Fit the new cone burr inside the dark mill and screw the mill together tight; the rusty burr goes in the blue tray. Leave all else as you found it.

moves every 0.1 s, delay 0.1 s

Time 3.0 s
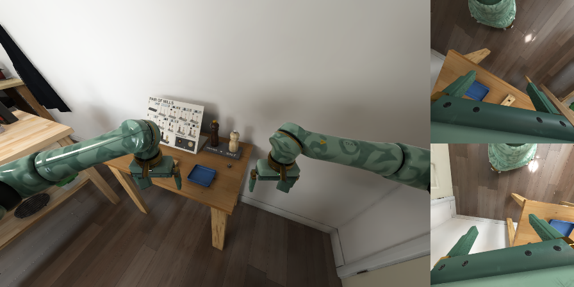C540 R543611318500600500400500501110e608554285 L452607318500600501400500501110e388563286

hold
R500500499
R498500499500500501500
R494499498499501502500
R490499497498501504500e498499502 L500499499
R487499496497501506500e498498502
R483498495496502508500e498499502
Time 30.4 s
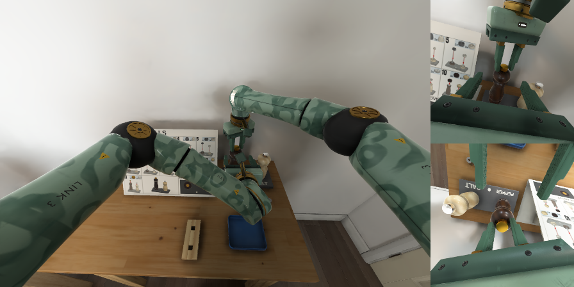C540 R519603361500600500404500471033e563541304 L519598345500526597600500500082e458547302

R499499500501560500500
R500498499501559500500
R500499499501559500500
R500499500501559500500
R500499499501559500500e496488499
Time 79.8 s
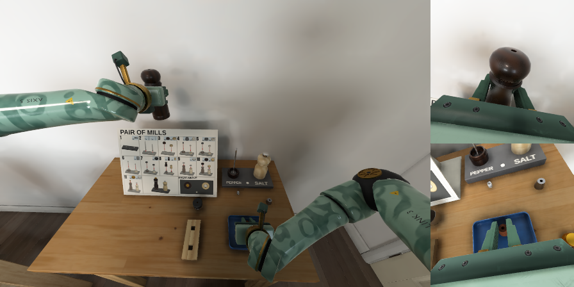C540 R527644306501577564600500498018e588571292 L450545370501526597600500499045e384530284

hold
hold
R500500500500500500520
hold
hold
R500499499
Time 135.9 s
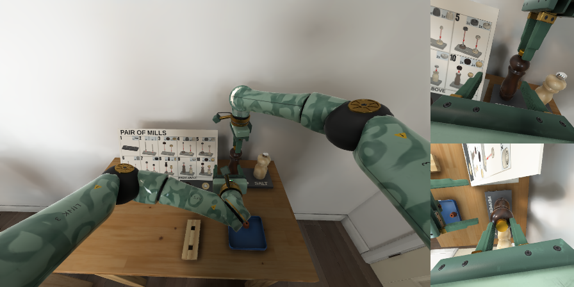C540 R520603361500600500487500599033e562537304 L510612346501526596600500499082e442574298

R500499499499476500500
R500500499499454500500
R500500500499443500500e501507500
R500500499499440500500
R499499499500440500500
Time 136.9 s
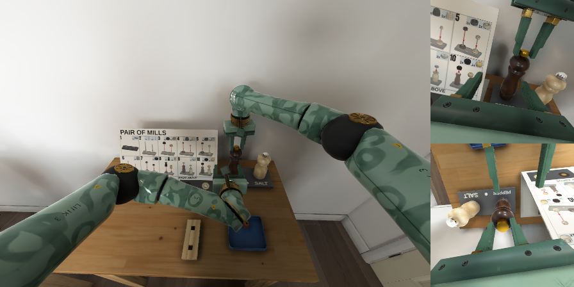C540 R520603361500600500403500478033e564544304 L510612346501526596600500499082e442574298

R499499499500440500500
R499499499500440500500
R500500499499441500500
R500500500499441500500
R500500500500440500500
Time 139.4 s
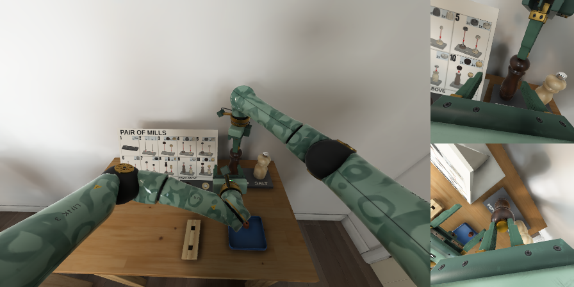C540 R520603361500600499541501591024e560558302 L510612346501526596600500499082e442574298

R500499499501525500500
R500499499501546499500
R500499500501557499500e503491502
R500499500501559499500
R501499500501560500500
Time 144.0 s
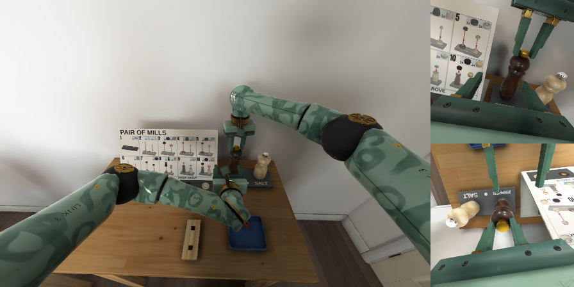C540 R519603361500600500403500478033e564544304 L510612346501526596600500499082e442574298

R500500500499441500500e499505499
R500500500500440500500
R500499499500440500500
R500499499499440500500
R499500499499441500500
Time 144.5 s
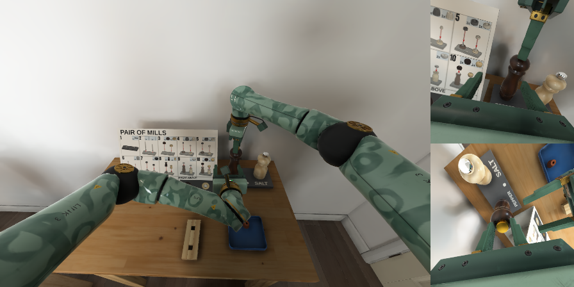C540 R520603361500600500476500403033e564548304 L510612346501526596600500499082e442574298

R499500500500441500500
R500500499500440500500
R500499499500440500500
R500500499500441500500
R500500500500441500500
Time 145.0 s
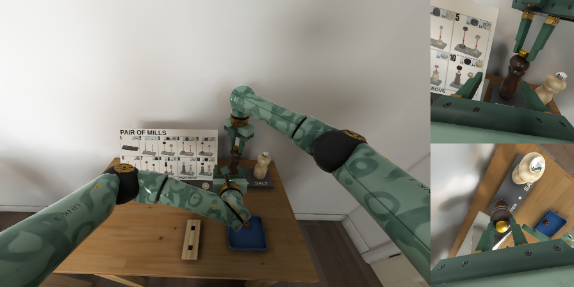C540 R519603361500600500576500435033e563553303 L510612346501526596600500499082e442574298

R500500500499441500500
R500499500499440500500e498503499
R500499499500440500500
R500499499500441500500
R500500499499441500500
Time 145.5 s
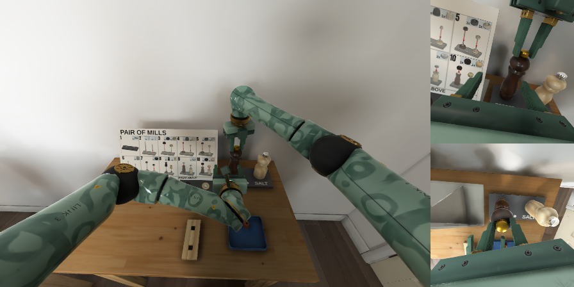C540 R520603361500600500593500538033e562556303 L510612346501526596600500499082e442574298

R500500500499440500500
R500500500499453500500
R500500499500477500500
hold
hold
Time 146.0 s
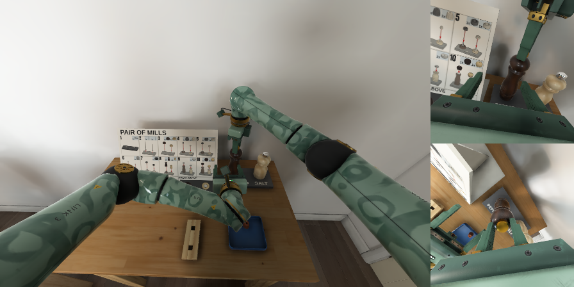C540 R520603361500600500541500591033e560558302 L510612346501526596600500499082e442574298

hold
R500499500500500500467
hold
hold
hold
R500499499500514500500
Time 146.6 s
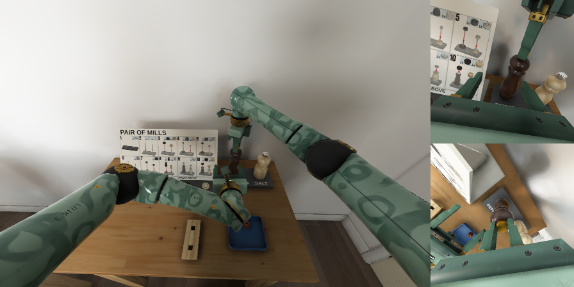C540 R520603361500600500542500591023e560558302 L510612346501526596600500499082e442574298

R500499499500537500500
R500499500501553500500
R500499500501559500500e504492501
R500499499501560500500
R500499499501559499500
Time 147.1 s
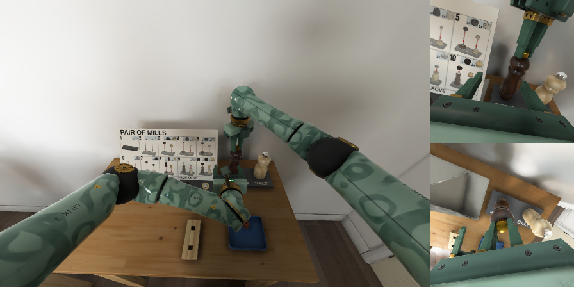C540 R520603361500600500590500544023e561557303 L510612346501526596600500499082e442574298

R500499500501559499500
R500499500501560499500
R501499500501560500500
R501499499501560500500
R500499499500559500500e502490501
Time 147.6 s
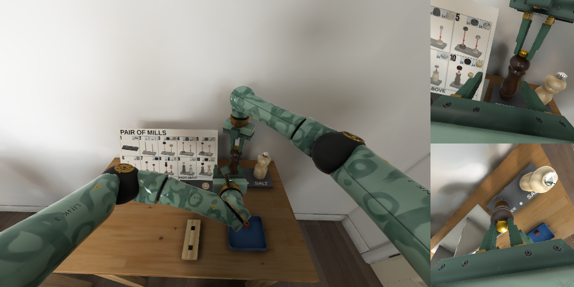C540 R520603361500600500580500440024e563554303 L510612346501526596600500499082e442574298

R500499500500559500500
R500499500500560499500
R500499500501560499500
R500499499501559500500
R500499500501560500500
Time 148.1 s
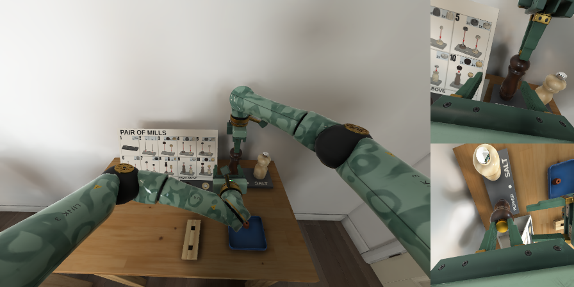C540 R520603361500600499483500401024e563549303 L510612346501526596600500499082e442574298

R500499500501560500500
R500499500501559499500e500489500
R500499500501559499500
R500499500501560499500
R500499499501560500500
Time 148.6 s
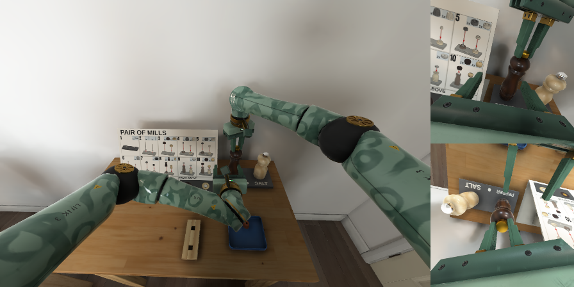C540 R519604361500600499405500470024e563545304 L510612346500526596600500500082e442574298

R501499499501559500500
R500499500501559500500
R500499500501559500500e499489500
R500499499501559499500
R500499499501560500500
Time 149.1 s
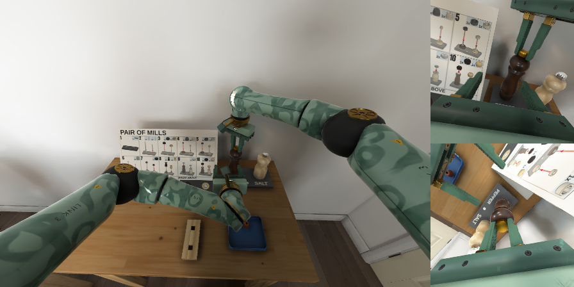C540 R520604361500600500430500572024e563541304 L510612346501526596600500499082e442574298

R500499500501547500500
R500499500500523500500
hold
hold
R500499499501500500510
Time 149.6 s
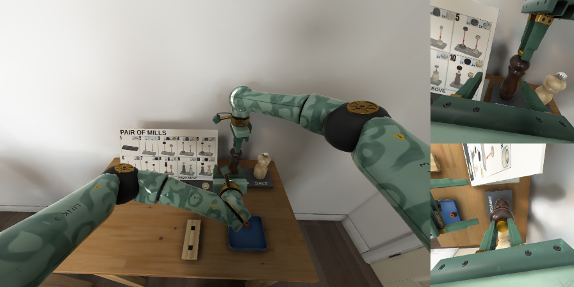C540 R520603361500600499487501599024e562538304 L510612346501526596600500499082e442574298

hold
hold
hold
R500499500500496500500
R500499500500477500500
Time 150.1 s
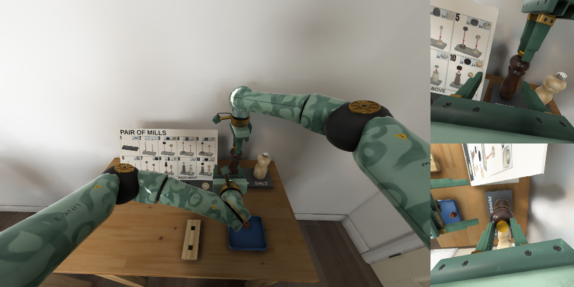C540 R520603361500600500487500599034e562538304 L510612346501526596600500499082e442574298

R500500500499456500500
R500500499499446500500e501506500
R500500499499444500500
R500499499499443500500
R500500499499443500500
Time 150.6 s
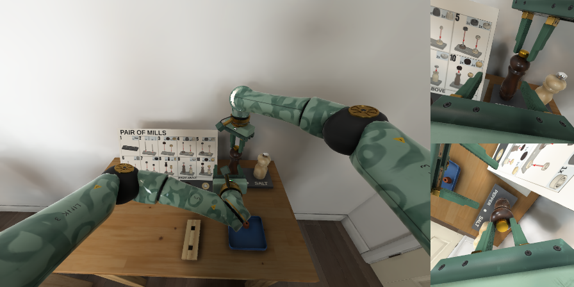C540 R520603361500600500424500564034e563540304 L510612346500526596600500500082e442574298

R500500500500444500500
R500500499500444500500
R499500499499443500500
R499500499499444500500
R499500500499444500500e499505499
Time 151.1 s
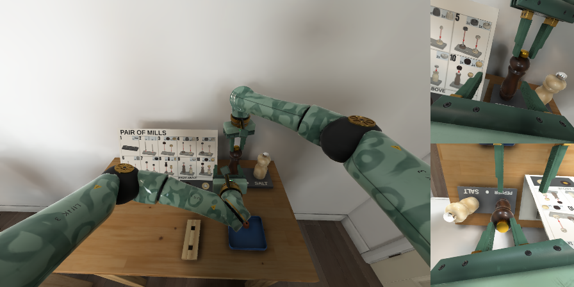C540 R520603361500600500406500466034e563546304 L510612346501526596600500499082e442574298

R500500500500444500500
R500499499500443500500
R500499499500443500500
R500500499499444500500
R500500500499444500500
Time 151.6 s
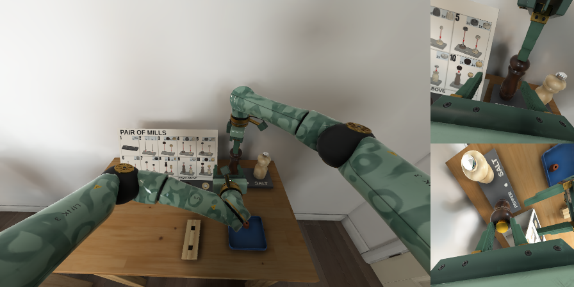C540 R520603361500600500483500402034e564549303 L510612346501526596600500499082e442574298

R500500499499444500500
R500499499500444500500
R500499499500443500500
R500500500500443500500
R500500500500444500500e499503500
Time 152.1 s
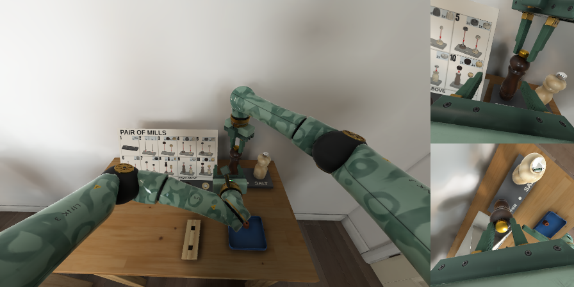C540 R520603361500600500576500435034e563554303 L510612346501526596600500499082e442574298

R500500500499444500500
R500499499499444500500
R499500499499448500500
R500499500500467500500
R500499499500487500500
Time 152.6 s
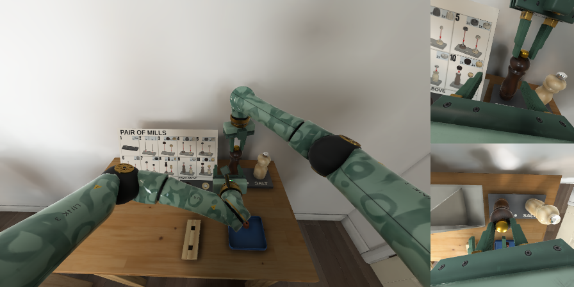C540 R520603361500600500595500531034e561556303 L510612346501526596600500499082e442574298

hold
hold
R500500500500501501467
hold
R500499500500500500500
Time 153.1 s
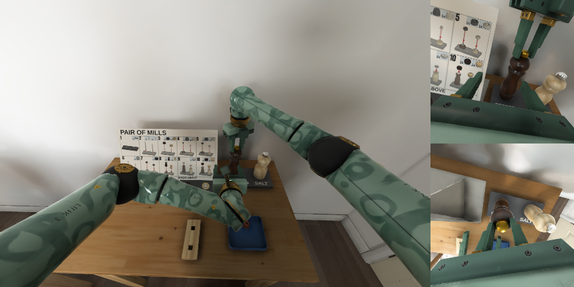C540 R520603361500600500591500541029e561557303 L510612346501526596600500499082e442574298

hold
R500499499500503500500
R500499499501521500500
R500499499501540500500
R500499500501550499500
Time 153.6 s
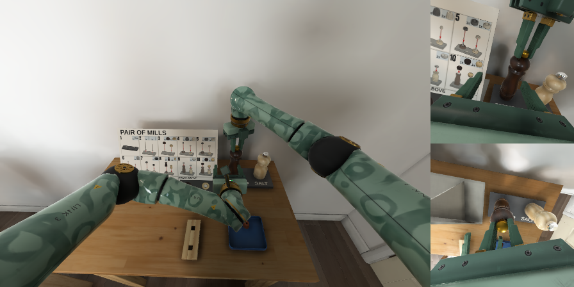C540 R520603361500600500595500530024e562556302 L510612346501526596600500499082e442574298

R500499500501552499500
R500499500501552499500
R501499500501551500500e502493502
R501500500500551500500
R501500499500550500500
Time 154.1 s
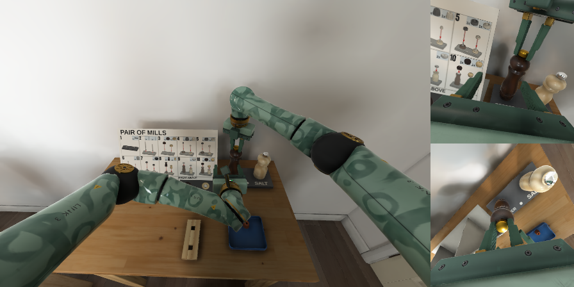C540 R519603361500600500580500441024e562554303 L510612346501526596600500499082e442574298

R500500499500544500500
R500500499500537500500
R500500499500533499500
R500500499501533499500
R500499500501533500500e502493501
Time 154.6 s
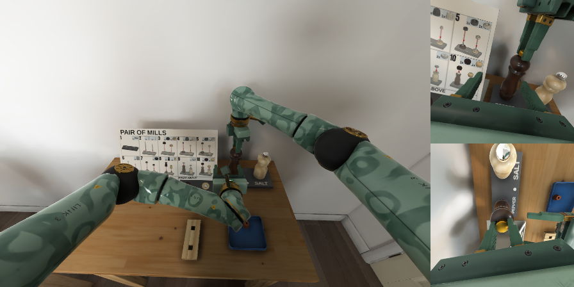C540 R519603361500600500516500401024e563551303 L510612346501526596600500499082e442574298

R501499500500533500500
R501499500500532500500
R500499499501532500500
R500499499501533500500
R500499499500533500500
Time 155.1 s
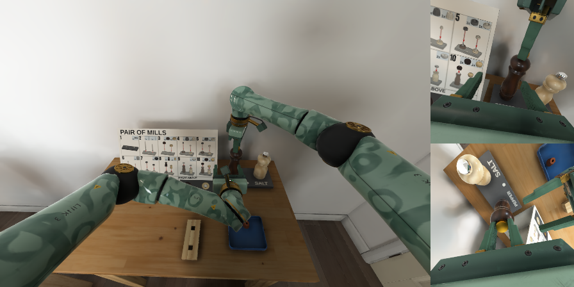C540 R520603361500600500457500410024e564548303 L510612346501526596600500499082e442574298

R500499500500533500500
R500499500501531500500
R500499500501524500500
R500499500500516500500
R500499500500512500500
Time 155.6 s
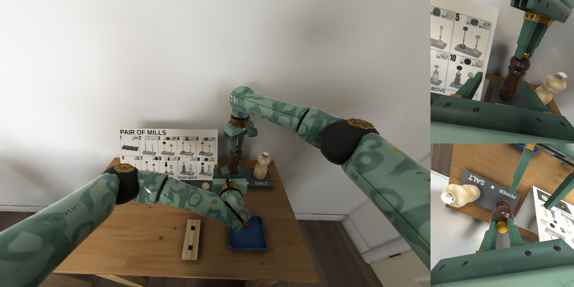C540 R520603361500600500416500445023e564547304 L510612346501526596600500499082e442574298

R500499499500512500500
R500499499500512500500
R500499499500511500500
R500499500500496500500
hold
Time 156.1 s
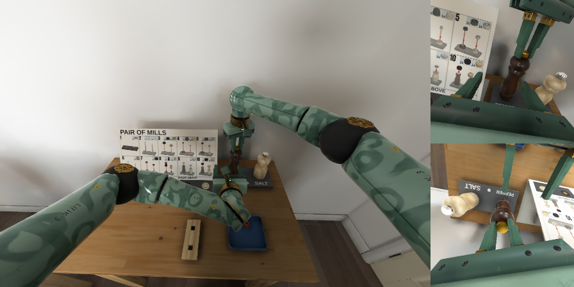C540 R520603361500600500407500464023e563546304 L510612346501526596600500499082e442574298

hold
hold
hold
R500499499500500500537 L500499488
R500497499 L500499477
R500485499 L500499473
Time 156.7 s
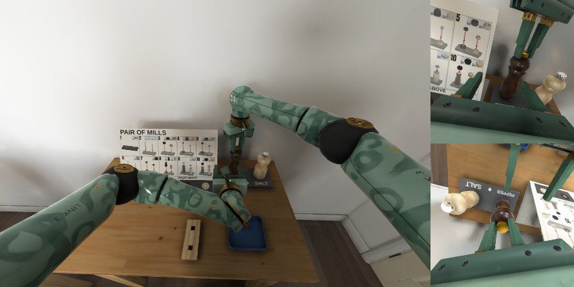C540 R520603361500600499409500458041e563546304 L510612344501526596600500499082e441575298

R499471497 L499499476
R499468491 L499499485
R500472484
R501476478500500500500
R500480476
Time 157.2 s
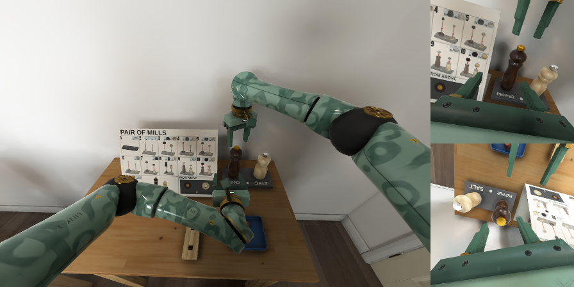C540 R519591358500600500410500457060e567540303 L510612335501526596600500499082e440581295

R500488483
L500500499
hold
hold
hold
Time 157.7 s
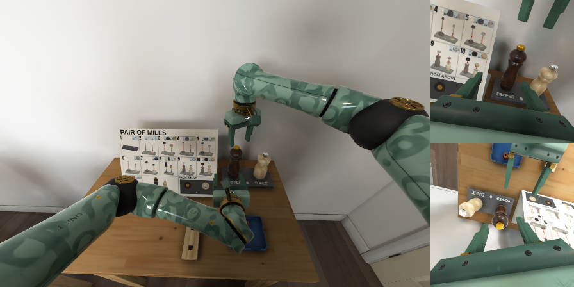C540 R520586351500600500410500457060e573536302 L510612335501526596600500499082e440581295

hold
hold
hold
hold
hold
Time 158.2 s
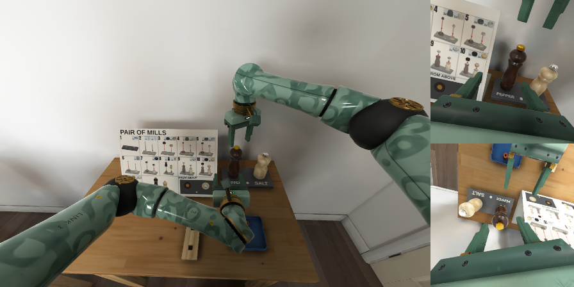C540 R520586351500600500410500457060e573536302 L510612335501526596600500499082e440581295

hold
hold
hold
hold
hold
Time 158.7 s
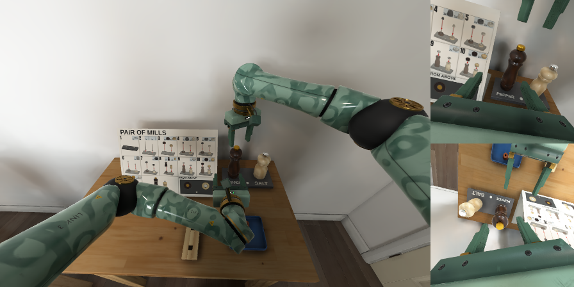C540 R520586351500600500410500457060e573536302 L510612335501526596600500499082e440581295

done
